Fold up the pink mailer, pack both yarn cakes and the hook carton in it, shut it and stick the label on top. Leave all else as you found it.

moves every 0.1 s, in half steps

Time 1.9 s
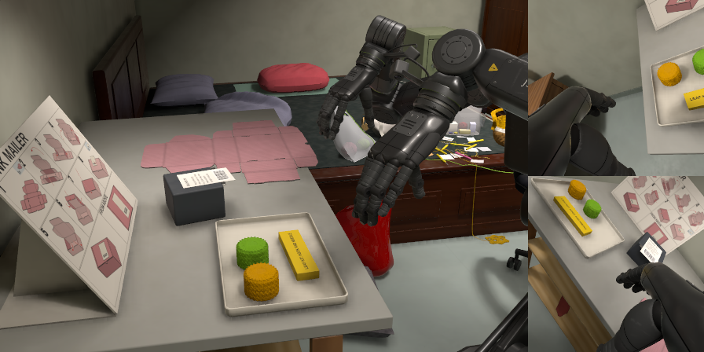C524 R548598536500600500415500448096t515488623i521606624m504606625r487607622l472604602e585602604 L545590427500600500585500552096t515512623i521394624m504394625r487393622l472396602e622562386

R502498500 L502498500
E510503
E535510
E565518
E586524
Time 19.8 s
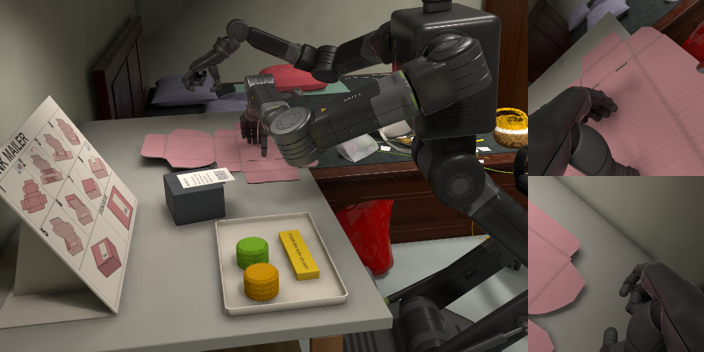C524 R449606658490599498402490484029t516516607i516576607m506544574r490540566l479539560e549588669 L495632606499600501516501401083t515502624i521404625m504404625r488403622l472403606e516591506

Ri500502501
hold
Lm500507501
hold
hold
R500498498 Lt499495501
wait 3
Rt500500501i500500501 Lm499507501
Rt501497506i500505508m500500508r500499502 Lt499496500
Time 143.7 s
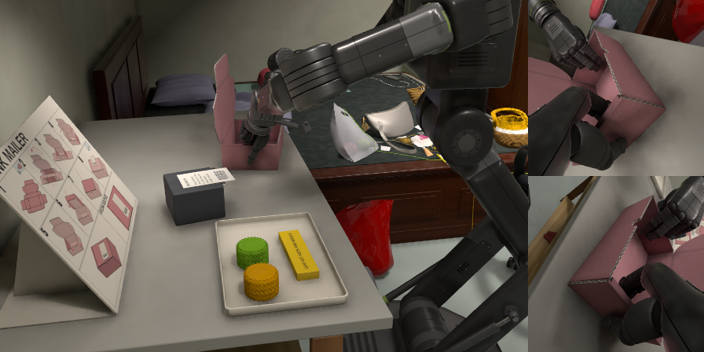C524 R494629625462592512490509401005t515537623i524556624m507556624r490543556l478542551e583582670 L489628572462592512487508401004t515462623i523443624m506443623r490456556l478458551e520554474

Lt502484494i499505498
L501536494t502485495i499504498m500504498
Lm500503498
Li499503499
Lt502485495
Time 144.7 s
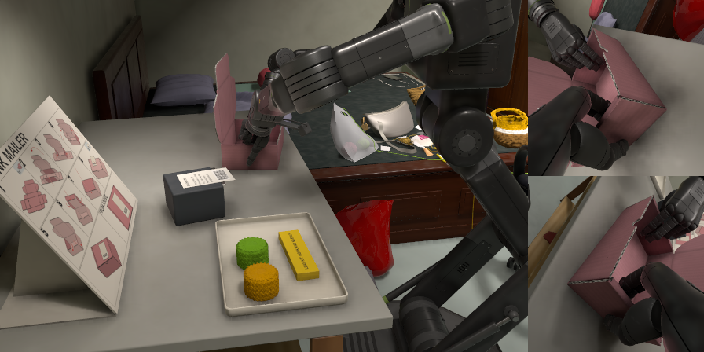C524 R494629625462592512490509401005t515537623i524556624m507556624r490543556l478542551e583582670 L489629572461591512488508401007t515465624i523443624m506443623r490456555l478458551e520555474

Lt500494499i500499501m500499501
L502534491495498495500i500499501m500499501l501500501
L502526493490494494500r500501502
L503518495485494495500t500494498i500499500m500499500
L503510497485492497500r500501503l501500501
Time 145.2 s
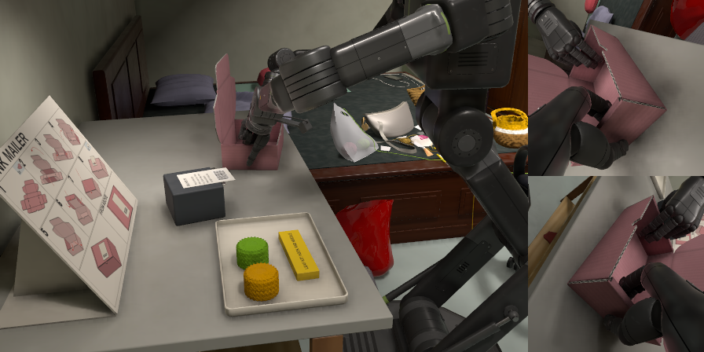C524 R494629625462592512490509401005t515537623i524556624m507556624r490543556l478542551e583582670 L489629572461592506490502401008t515465624i523442625m506441624r490457555l478458551e520555476

L504506499487494497500t501494499i500501500m500501500l501501502
L504504499
hold
L501506498r500501502
Li500502500m500502500
R499504496 Lt501494498
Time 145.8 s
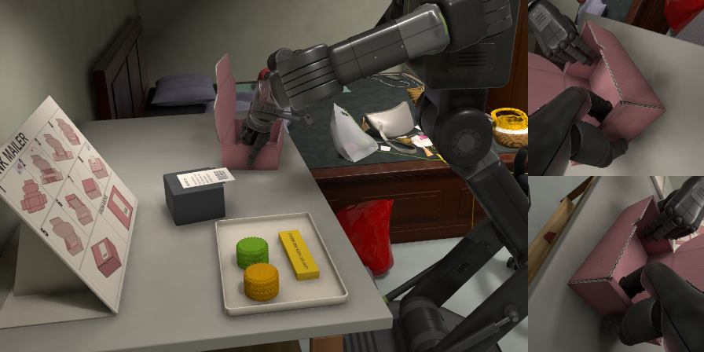C524 R494629625462592512490509401005t515537623i524556624m507556624r490543556l478542551e583581670 L489628572462592500493497400007t515464624i523442625m506442625r490458557l478460553e519555477

R495502497500498498500 L497502497
R488498495 L493500496500498498500
R474498494500496498500 L482500494500496500500i500502499
R461498493500494498500 L472500494500494500500m500502499
R453498493500492500500t501516495 L468500493502492500500
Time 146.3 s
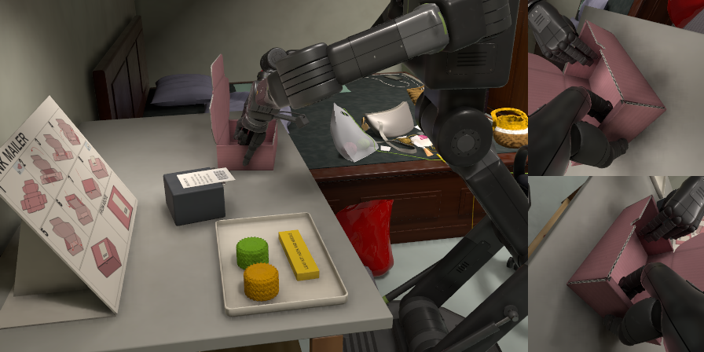C524 R489629625463592511493509401005t516536624i524556624m507556624r490543556l478542551e579582668 L485628571462592498496497400006t515464624i523442625m506442625r490458558l478460553e519554478

R451500491500492500500 L466500494500492500500
R461500493500494500500 L474500494500494500500r500500501
R474500494500496500500 L481500496500496500500t500495499i500501500
L491500498m500501500r500500502l500500501
hold
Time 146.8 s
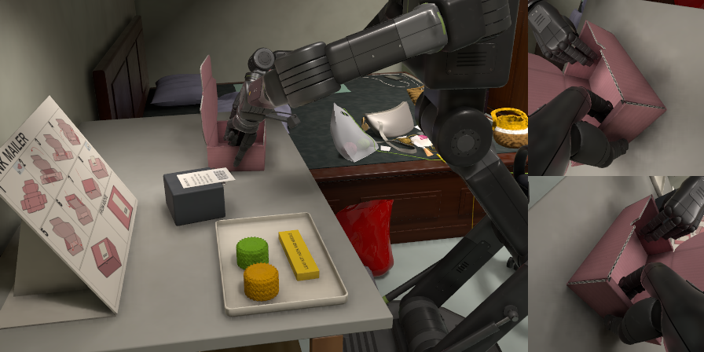C524 R481629624463592509497509400005t515536624i524556624m507556624r490543556l478542551e570583663 L480628571462592497500497400007t515464624i524442625m506442625r490458558l478460553e519554479

Lt500493498
R501500498 Lm500501499r500500501l501500500
Lt500494498
R501498498498500500500t501508498i499496499m500498500 Lt500497499m500501500
R500496498496500501500t499500500i500499500m500499500 L501498498502502500500t500501500i500501500m500500501l499500500
R500494498494500499500t500499500i500501500m500501500 L500496498i500499500m500499500
R500492498t500499500i500502500m500502500 L500494498502502500500t500501500i500498500m500498500
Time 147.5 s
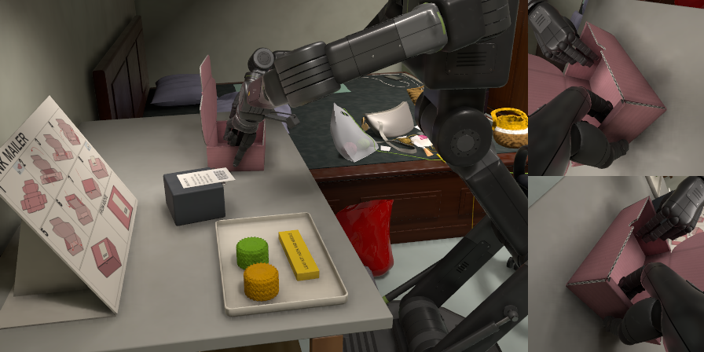C524 R481628624463593506497506400008t515534625i524557625m507557625r490543556l478542551e571583663 L480628571462593498499498400009t515465625i524441625m506441625r490458559l477460554e519554479

R501492498494500499500t500499500i500503500m500503500 L500492498502502500500t500502500i500497500m500497500
R501490498494500501500t500498500i500503500m500503500 L501492498504502499500t500503500i500497500m500497500
R502492500494500501500t500491499i500509500m500509500r500498503l501498502 L502492500t500509500i500492500m500492500r500500502l501500502
R502492500494500501500r500499503l500499503 L502492500502502501500i500492500
R502482500497500495500t500494500m500506501r500498506l501498506 L500482500503502495500r500500503e494480501
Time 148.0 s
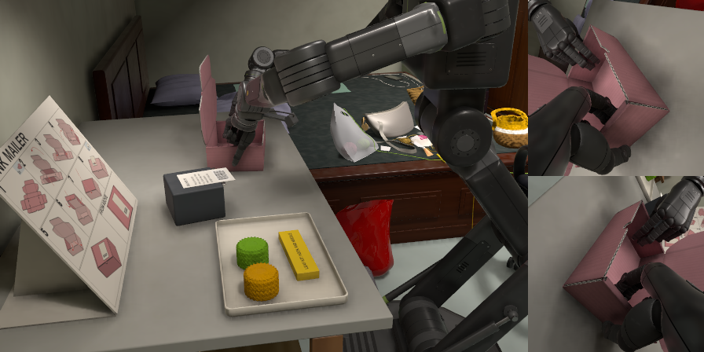C524 R481627624462593502497501400025t515526624i524566625m507566625r490542559l478540554e571583663 L479627571462593501497500400026t515474625i524433625m506433625r490458561l478460556e519553478

R502462500498500484500i500503501m500503501r500499504 L501464498500500484500m500498500l501500502
R504446499500500473500l501499504 L503448497500500475500r500500502
R504440499499500471500i500501500r500500502 L505442497499500471500r500500502l500500502
R506440499499500471500r500500502 L505440497499500471500
R505440497499500471500r500500502l500500501 L505440497499500471500r500501501
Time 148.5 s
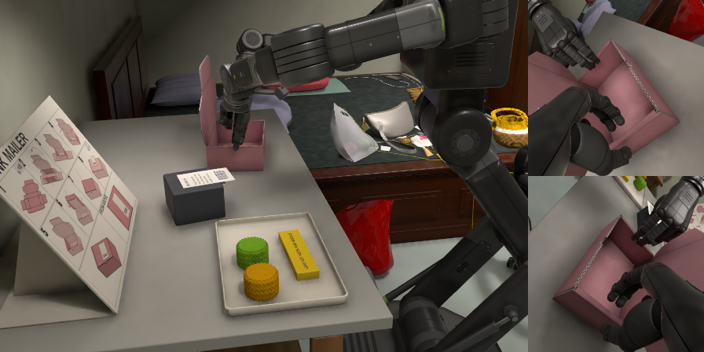C524 R482616624480598501497500400029t515525624i524568625m507568625r490541564l479539559e563578663 L480616570480598500497500400029t515475625i524431625m506432625r490458564l478460558e517545478

R504452499500500475500r500500502 L506452499501500477500r500501501
R503474497 L504474499501500485500l501501501e498490507
Rr500499501 Lr500501501
hold
R502498500
hold
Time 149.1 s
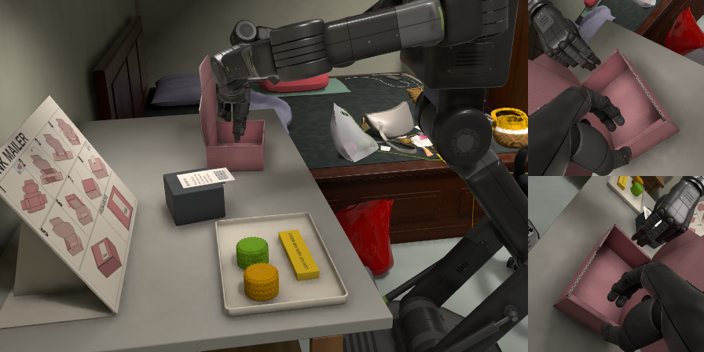C524 R483610624491600501497500400029t515525624i524569625m507568625r490540566l479539559e558575662 L481610571492600500497500400029t515475625i524431625m506432625r490460566l479461559e516543479

hold
hold
L501498496
hold
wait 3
Le503518497
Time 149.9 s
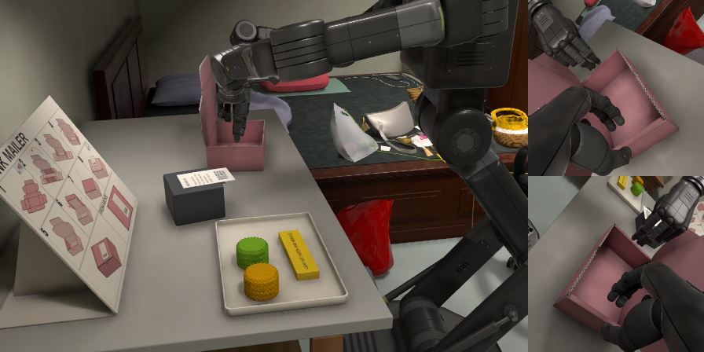C524 R483610624491600501497500400029t515525624i524569625m507568625r490540566l479539559e558575662 L481610570491600500497500400029t515475625i524431625m506432625r490460566l479461559e516543479

Le507538496
Le512552497
L502498500e513552501
Le513550503
hold
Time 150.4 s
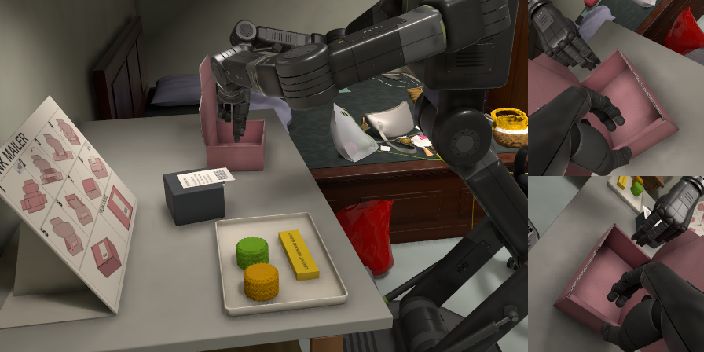C524 R483610624491600501497500400029t515525624i524569625m507568625r490540566l479539559e558575662 L481610570492600500497500400029t515475625i524431625m506432625r490460566l479461559e519554478

L501498498
hold
hold
R509488512496514501500 L512498466500486502500t500504500i500496500m500496500
R519478528494528499500 L521498433502470501500t500509500i500491500m500490500
R526472539492534500500 L529496413504460499500t500512500i500488500m500488500
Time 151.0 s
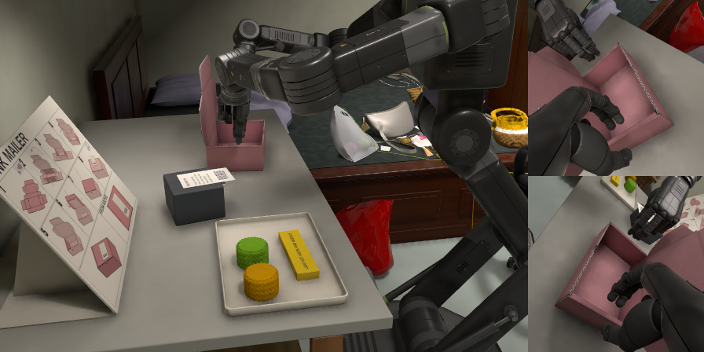C524 R484609627491600499488498401029t515525624i524569625m507568625r490540566l479539559e562575665 L483610565491600500506500400037t515479625i524427625m506427625r490460566l479461559e521555471

R528472539492534500500 L531496414504460499500i500492500
R524474540492536500500 L528496417504460499500
R522476540492538500500 L525498416502460500500
R522476540492536500500 L525498416502460500500
R524474540492536500500 L527498413502460500500
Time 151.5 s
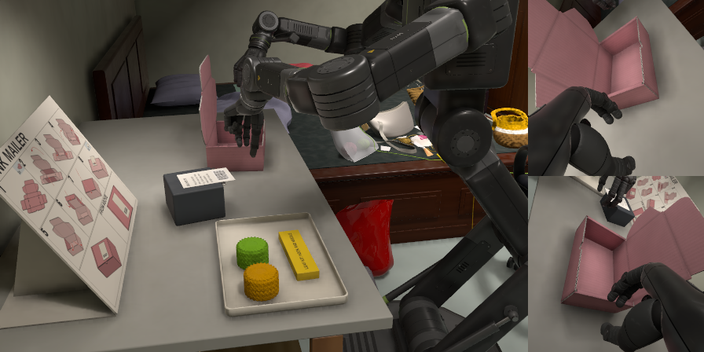C524 R490603636490599495459491409029t515525624i524569625m507568625r490540566l479539559e576573674 L489610544491600499540503408054t515488625i524419625m507419625r490460566l479461559e532555450

R526472539492536500500 L527498415503460497500
R526472539492536500500 L527498415503460497500
R526474539492536500500 L527498415502462500500
R524474540490536500500 L527498415502462500500
R524474540492534500500 L525498416502460500500
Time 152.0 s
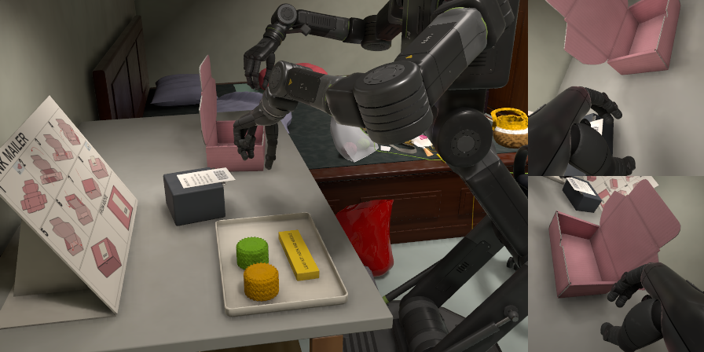C524 R496596646488599491433485427029t515525624i524569625m507568625r490540566l479539559e591566681 L495610523492600499568505427054t515488625i524419625m507419625r490460566l479461559e547555434

R521474536492532500500 L525498416502460500500
R514482523496522501500 L525498414502460500500
R506492509498510500500 L525500416502460500500
L525498416502460500500
L525500416501460498500
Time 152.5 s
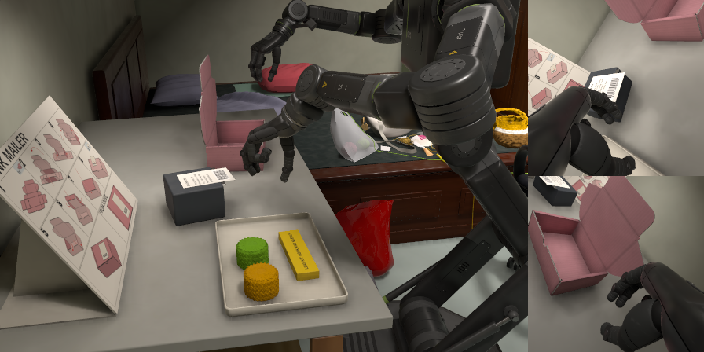C524 R499593651486598489423482439029t515525624i524569625m507568625r490540566l479539559e598563683 L501609502492600499589506454054t515488625i524419625m507419625r490460566l479461559e564551423

L523498416501462498500
L523500416504462499500
L525498416502460500500
L525498416502460500500
L525498416502460500500
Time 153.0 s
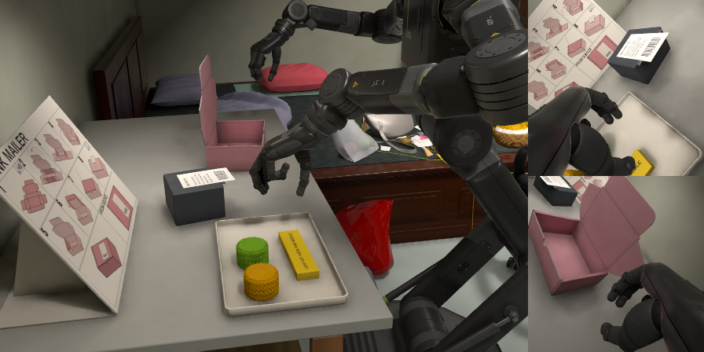C524 R499593651486598489423482439029t515525624i524569625m507568625r490540566l479539559e598563683 L507609481494600499599506487054t515488625i524419625m507419625r490460566l479461559e579542416

L523500416502462500500
L523500416502462500500
L522506421502462500500
L516538447502474500500
L505568478
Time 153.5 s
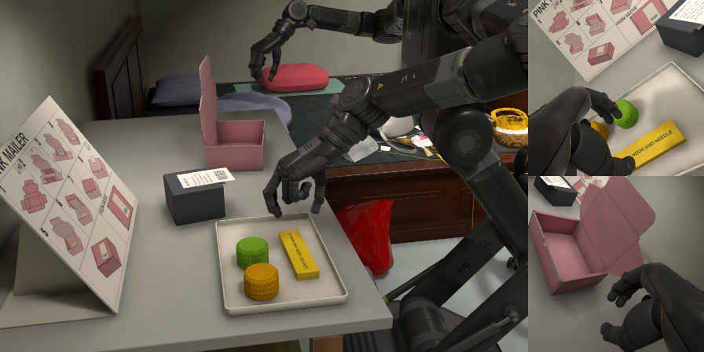C524 R499593651486598489423482439029t515525624i524569625m507568625r490540566l479539559e598563683 L513612463494600499598506517054t515488625i524419625m507419625r490460566l479461559e589533414

L500558498
hold
hold
hold
hold
